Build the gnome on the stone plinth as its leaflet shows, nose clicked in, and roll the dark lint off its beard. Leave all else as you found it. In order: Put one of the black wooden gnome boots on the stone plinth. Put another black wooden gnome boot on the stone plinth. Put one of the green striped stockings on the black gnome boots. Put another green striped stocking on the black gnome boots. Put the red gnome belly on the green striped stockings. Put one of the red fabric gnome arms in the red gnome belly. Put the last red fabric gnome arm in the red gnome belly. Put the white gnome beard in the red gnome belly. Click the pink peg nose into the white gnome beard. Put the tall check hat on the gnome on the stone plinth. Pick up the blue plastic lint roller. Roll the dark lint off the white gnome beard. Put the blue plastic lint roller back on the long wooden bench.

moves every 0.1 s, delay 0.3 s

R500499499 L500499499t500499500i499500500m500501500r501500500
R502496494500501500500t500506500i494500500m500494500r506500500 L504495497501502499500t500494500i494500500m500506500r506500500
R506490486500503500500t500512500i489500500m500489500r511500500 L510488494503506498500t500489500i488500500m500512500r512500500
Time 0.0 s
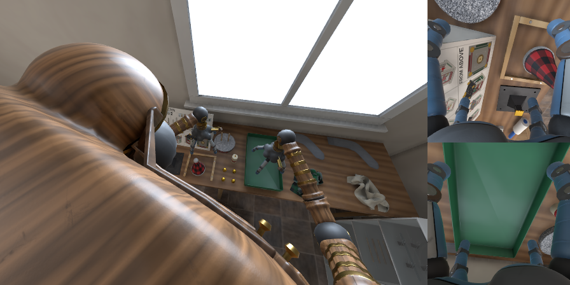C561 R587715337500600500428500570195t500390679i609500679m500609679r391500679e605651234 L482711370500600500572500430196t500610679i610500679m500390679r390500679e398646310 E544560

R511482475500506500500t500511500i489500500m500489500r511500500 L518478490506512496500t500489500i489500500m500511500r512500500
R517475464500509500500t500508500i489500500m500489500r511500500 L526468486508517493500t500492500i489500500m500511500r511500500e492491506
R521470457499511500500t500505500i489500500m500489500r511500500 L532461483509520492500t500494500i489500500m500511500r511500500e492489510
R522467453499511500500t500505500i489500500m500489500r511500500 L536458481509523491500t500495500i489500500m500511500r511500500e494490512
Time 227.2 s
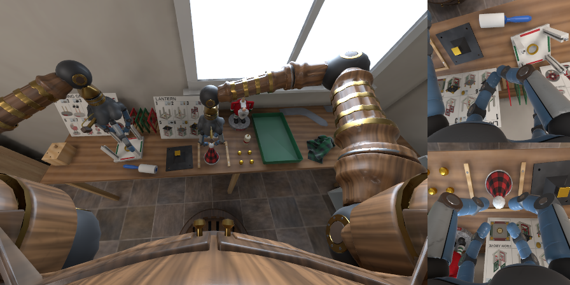C557 R497659357500600500427500568054t500464679i537500679m500537679r463500679e597558346 L392634352500600500418500442000t500508678i631500669m500492678r369500669e331574268 E500557

hold
R502499499 L503499499
R503500498 L504499499
R502500498
hold
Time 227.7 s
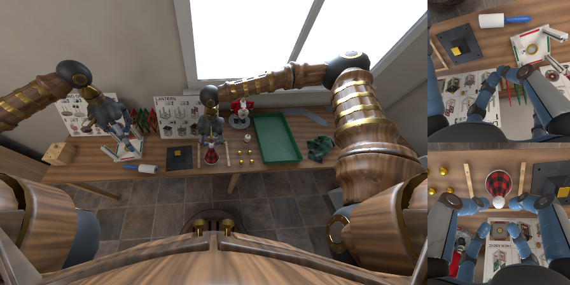C557 R497658357500600500427500568054t500464679i537500679m500537679r463500679e596558346 L392634352500600500418500442000t500508678i631500669m500492678r369500669e331573268 E500557

hold
R500509500
R499520501
R499528502
R500530501e492519502
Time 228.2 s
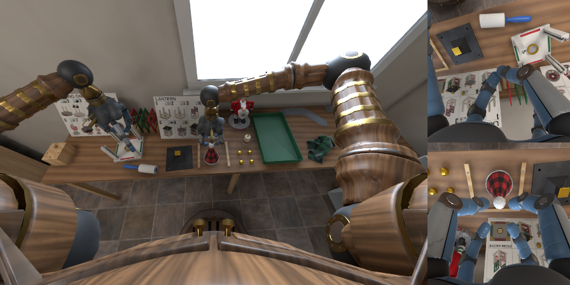C557 R497659356500600500427500568054t500464679i537500679m500537679r463500679e597558346 L393634352500600500418500442000t500508678i631500669m500492678r369500669e331573268 E500557

R501525500e495515501
R501517499e495509501
R501508498e496504501
Re500503500
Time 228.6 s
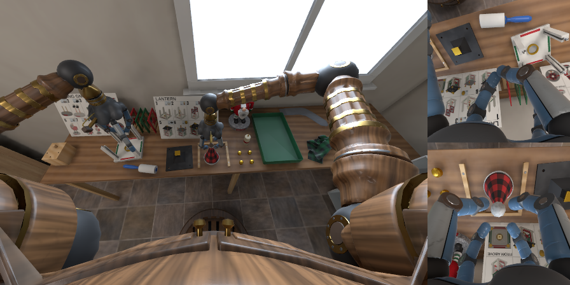C557 R496670357500600500427501568054t500464679i537500679m500537679r463500679e594565347 L393634352500600500418500442000t500508678i631500669m500492678r369500669e331573268 E500557

R501499499
Rt500504500i498500500m500498500r503500500
Rt500506500i495500500m500495500r505500500
R501499499t500506499
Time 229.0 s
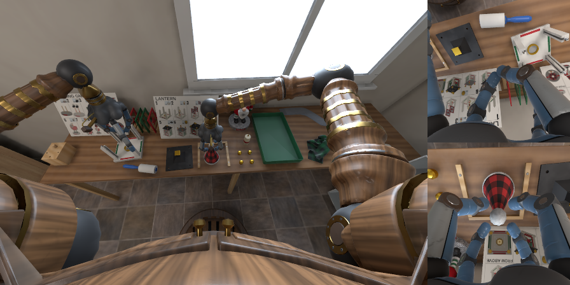C557 R496674357500600500427500568054t500464679i537500679m500537679r463500679e594568347 L393633352500600500418500442000t500508678i631500669m500492678r369500669e331573268 E500557

Rt500506500i495500500m500495500r505500500
Rt500505500i495500500m500495500r505500500
Rt500505500i495500500m500495500r505500500
Rt500506500i495500500m500495500r505500500
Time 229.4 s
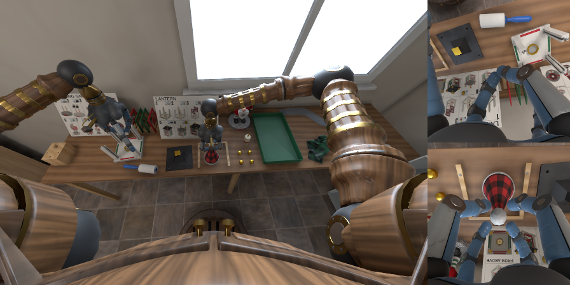C557 R496675357500600500427500568044t500469679i533500679m500533679r467500679e594568347 L393633352500600500418500442000t500508678i631500669m500492678r369500669e331573268 E500557

Rt500505500i495500500m500495500r505500500
Rt500505500i495500500m500495500r505500500
Rt500506500i495500500m500495500r505500500
Rt500500499i494500500m500500499r506500500
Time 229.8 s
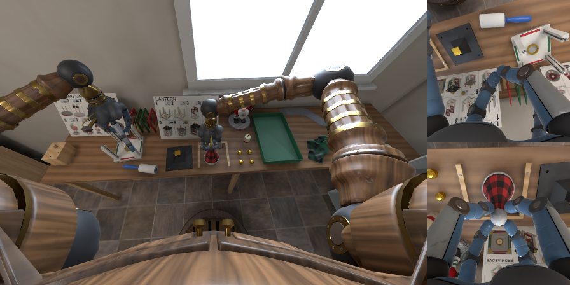C557 R496675357500600500427500568032t500476679i527500679m500527679r473500679e594568347 L393633352500600500418500442000t500508678i631500669m500492678r369500669e331573268 E500557

Rt500504498i495500498m500494497r504500498
Rt500509495i488500493m500486493r512500493
Rt500515493i481500489m500479490r518500489
Rt500515492i480500488m500478488r520500488
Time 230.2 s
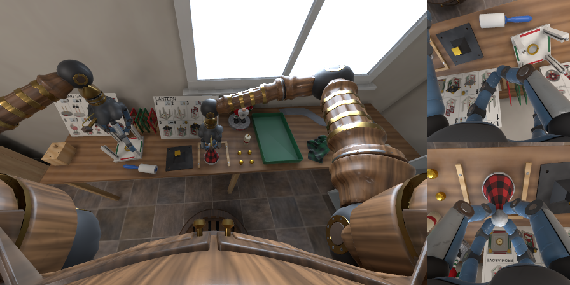C557 R496674357500600500427500568027t500479680i523500680m500525680r477500680e594568347 L393633352500600500418500442000t500508678i631500669m500492678r369500669e331573268 E500557

hold
hold
Rm500479489r519500489 Lt500503501i499500500m500497500r501500500
Lt500521507i494500503m500479507r506500503
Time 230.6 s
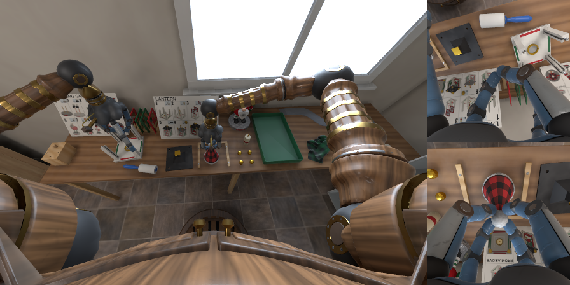C557 R496675357500600500427500568023t500481679i522500679m500524679r479500678e594568347 L393633352500600500418500442000t500508678i631500669m500492678r369500669e331573268 E500557

Lt500559510i487500507m500437511r513500507
Lt500579504i483500509m500411503r517500509
Lt500571494i485500507m500430496r515500507
Lt500542491
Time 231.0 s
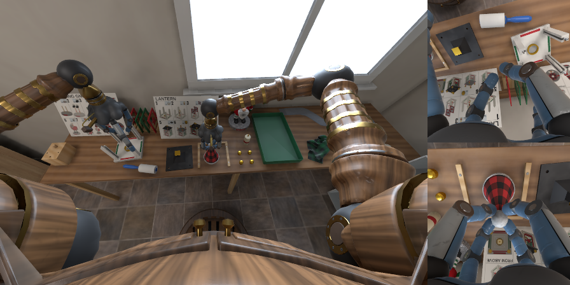C557 R496675357500600500427500568023t500481679i522500678m500523679r479500678e594568347 L393633352500600500418500442025t500523684i627500671m500479683r373500671e331573268 E500557

Lt500520493m500480492
Lt500509496
Lt500504498
hold
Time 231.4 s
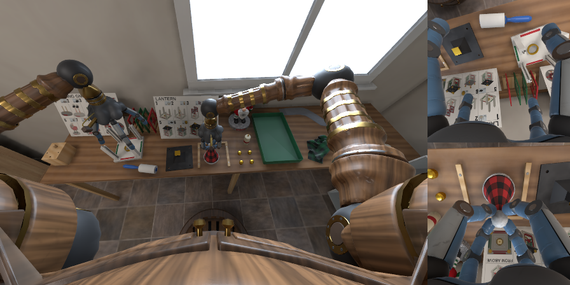C557 R496675357500600500427500568023t500481679i522500678m500523679r479500678e594568347 L393633352500600500418500442187t500606681i611500679m500399683r389500679e331573268 E500557

Lt500499500
R501494499 Lt500490501i494500500m500506500r506500500
R501485499 Lt500486500i488500500m500512500r512500500
R503475503 Lt500489500i489500500m500512500r511500500
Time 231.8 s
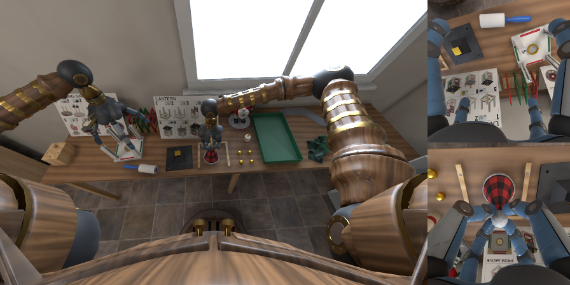C557 R496675357500600500427500568023t500481679i522500678m500523679r479500678e594568347 L393633352500600500418500442196t500611678i610500679m500390679r390500679e331573268 E500557

R507466510e507480499 Lt500493500i489500500m500511500r511500500
R513461521e510476497 Lt500495500i489500500m500512500r511500500e501501503
R518462533e513479495 Lt500496500i489500500m500512500r511500500
R521465540e511482495 Lt500494500i489500500m500511500r511500500
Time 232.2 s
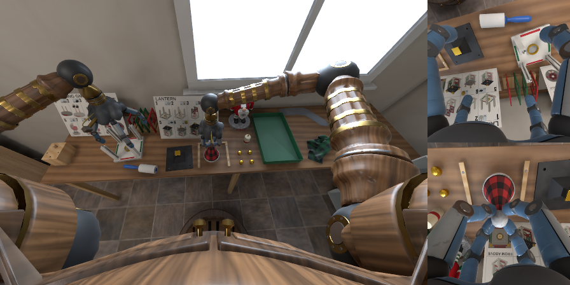C557 R497667359500600500427500568023t500481679i522500678m500523679r479500678e595565347 L393633352500600500418500442175t500597679i598500679m500403679r402500679e331573268 E500557

R522466542e510484495 Lt500493500i489500500m500512500r511500500
R523465542e507486496 Lt500492500i489500500m500512500r511500500
R522465541e504486497 Lt500491500i489500500m500512500r511500500
R522464541e501486498 Lt500491500i488500500m500512500r511500500
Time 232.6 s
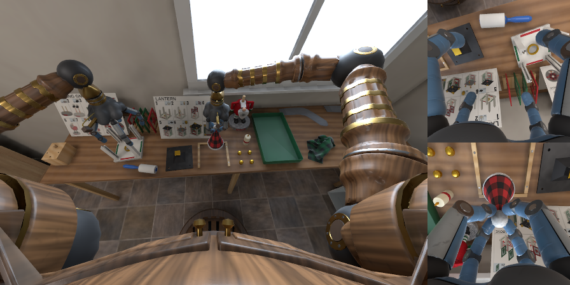C557 R505650374500600500427500568023t500481679i522500678m500523679r479500678e601555344 L393633352500600500418500442153t500590679i584500679m500417679r416500679e331574268 E500557

R523465541e499489499 Lt500491500i488500500m500512500r512500500
R523465541e498489499 Lt500491500i488500500m500512500r512500500
R522465541e493489501 Lt500491500i488500500m500512500r512500500
R522465541e489490503 Lt500489500i488500500m500512500r512500500
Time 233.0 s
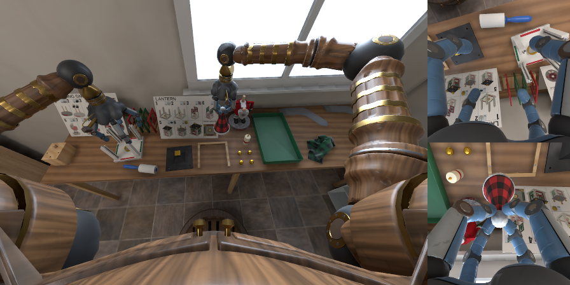C557 R515633395500600499427500568023t500481679i522500678m500523679r479500678e605546342 L393633352500600500418500442123t500577679i568500679m500434679r432500679e331574268 E500557

R522465541e486490504 Lt500488500i487500500m500512500r513500500
R521467539e484492505 Lt500488500i487500500m500512500r513500500
R519471534e483494505 Lt500488500i487500500m500513500r513500500
R515477527 Lt500487500i487500500m500513500r513500500
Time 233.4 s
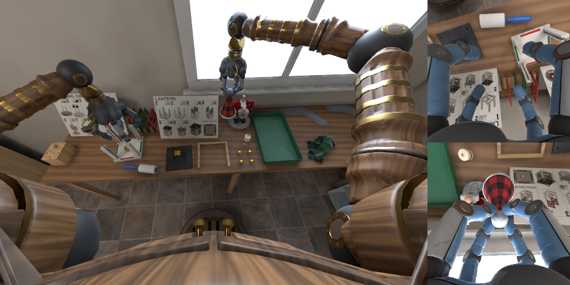C557 R524620411499600499427500568023t500481679i522500678m500523679r479500678e603542342 L393633352500600500418500442099t500565679i555500679m500447679r445500679e331574268 E500557

R511483519 Lt500487500i493500500m500506500r508500500
R507490510 Lt500487500i494500500m500506500r507500500
Lt500487500i496500500
Lt500494497i487500495m500513495r513500495
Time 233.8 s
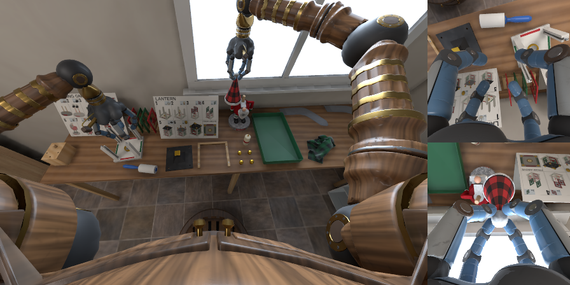C557 R531608426499600499427500568023t500481679i522500678m500523679r479500678e597539343 L393633352500600500418500442067t500549679i539500679m500462679r461500680e331573268 E500557

R501499498 Lt500498499i498500499m500501499r502500499
Lt500498501
R505499501 Lm500495502
R512500505 Li502500501
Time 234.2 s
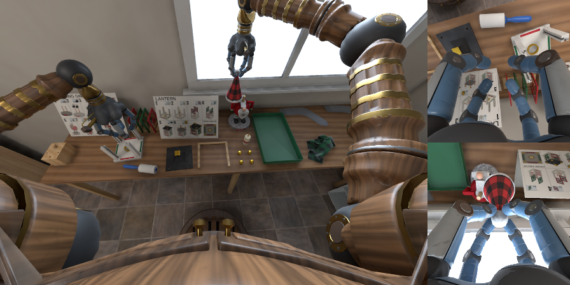C557 R532606427500600500427500568023t500481679i522500678m500523679r479500678e596538344 L393633352500600500418500442045t500536678i530500677m500471677r470500677e331573268 E500557

R522501511
R531501516e498505502
R534501517e497503502
R530500515
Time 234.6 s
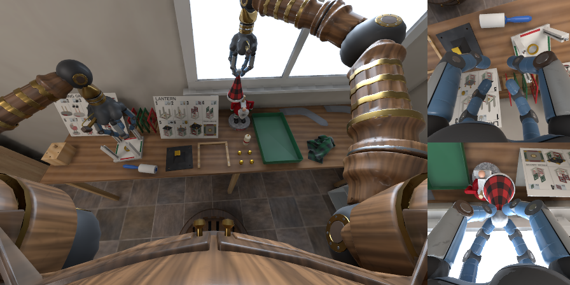C557 R535607429500600500427500568023t500481679i522500678m500523679r479500678e597539344 L393633352500600500418500442048t500534679i534500678m500467679r467500678e331573268 E500557

R522502511
R513504506
R507506502
R503507499
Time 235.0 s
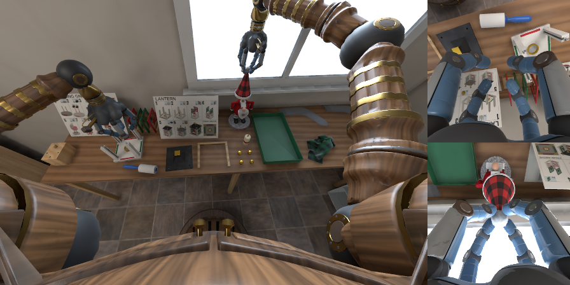C558 R548607437499600499427500568023t500481679i522500678m500523679r479500678e597540344 L393633352500600500418500442048t500534679i534500679m500467679r467500678e331573268 E500557

R502508498
R501508498i480501488r519499489
R501508499
R501507499500499500500
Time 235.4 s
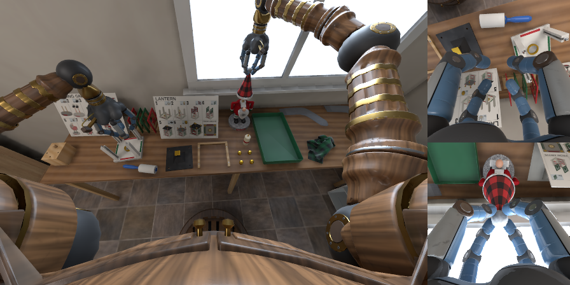C557 R551611438500600500427500568023t500481679i522500678m500523679r479500678e597542344 L393633352500600500418500442048t500534679i534500679m500467679r467500678e331574268 E500557

R501505499
hold
hold
hold
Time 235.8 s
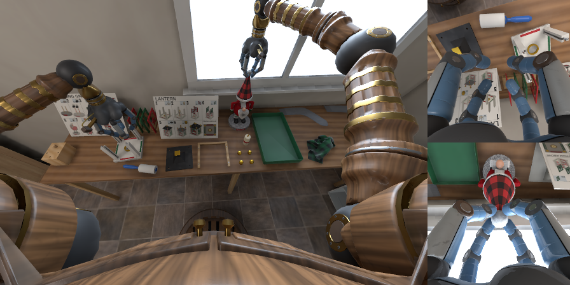C558 R551614438500600499426500568023t500481679i521501678m500523679r479500678e598545344 L393633352500600500418500442048t500534679i534500679m500467679r467500678e331574268 E500557

R501507498
R501514498
R501517498e496510503
R502516499e496508502
R501512499e496509502
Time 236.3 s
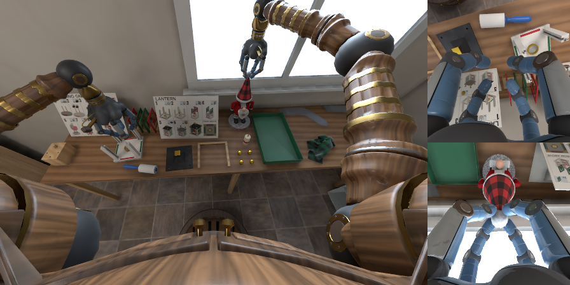C557 R551617438500600500426500568023t500481679i521501678m500523679r479500678e598546344 L393633352500600500418500442048t500534679i534500679m500467679r467500678e331573268 E500557

R501508498e496508502
R501504498e495504502
Rt500511494i485500492m500484492r514500492
Rt500504498i495500498m500495498r505500498
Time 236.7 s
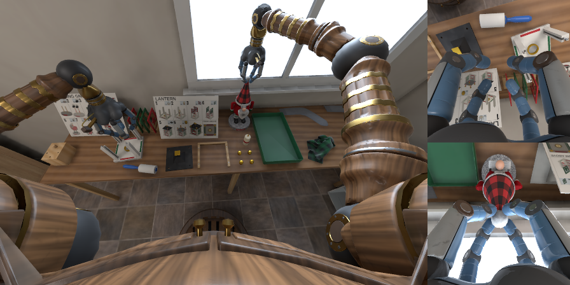C558 R551623438500600499426500568023t500481679i521501678m500523679r479500678e598549345 L393633352500600500418500442048t500534679i534500679m500467679r467500678e331574268 E500557

Rt500499500i501500500m500501500r499500500
Rt500499500i501500500m500501500r499500500
Rt500498500i501500500m500501500r499500500
Rt500498499i502500499m500502499r498500499
Rt500493499i506500499m500505499r494500499
Rt500488500i511500500m500511500r489500500
Rt500487501i512500501m500511501r488500501
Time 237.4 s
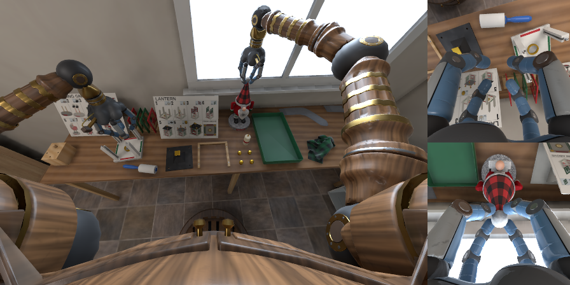C557 R551624438500600500426500568028t500478679i524501679m500526679r476500679e598549345 L393633352500600500418500442048t500534679i534500679m500467679r467500678e331573268 E500557

Ri508500501m500507501r492500501
Rm500502500
hold
hold
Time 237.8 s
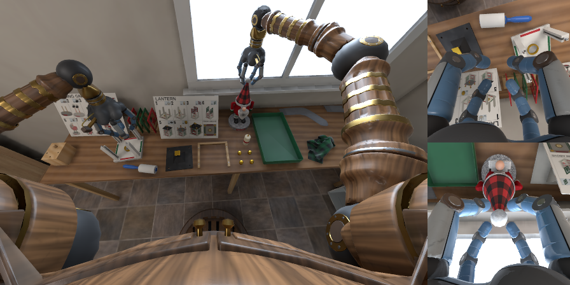C557 R551624438500600500426500568052t500465679i535501679m500536679r465500679e598549345 L393633352500600500418500442048t500534679i534500679m500467679r467500678e331573268 E500557

hold
R501489499 L503499490503500499500t500502499i502500500m500498500r497500500
R502477498 L505499478506500499500
R502463496 L507499464509499499500t500502500e494510459
R505455493 L507503456511499498500e495516444
R516464481500497500500 L500516458512499498500e500528434
